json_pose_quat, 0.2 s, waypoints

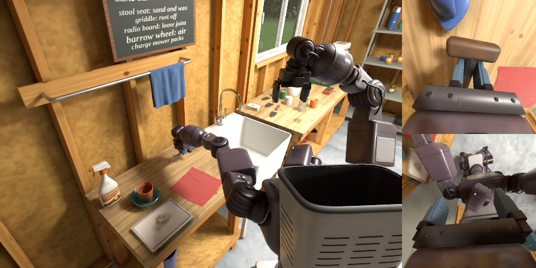R 314 58 1535, -1 0 -100, 0 -100 0, 94. L 791 484 951, 14 -14 -98, -70 -71 0, 22. Camera -464 423 1878, 84 -4 -53, -5 -100 0
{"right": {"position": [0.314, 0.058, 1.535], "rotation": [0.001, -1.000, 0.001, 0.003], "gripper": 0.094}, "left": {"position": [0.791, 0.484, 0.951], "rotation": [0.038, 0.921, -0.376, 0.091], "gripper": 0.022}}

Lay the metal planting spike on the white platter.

{"right": {"position": [0.313, 0.057, 1.535], "rotation": [0.001, -1.000, 0.001, 0.000]}, "left": {"position": [0.723, 0.492, 1.008], "rotation": [0.038, 0.924, -0.371, 0.089], "gripper": 0.000}}
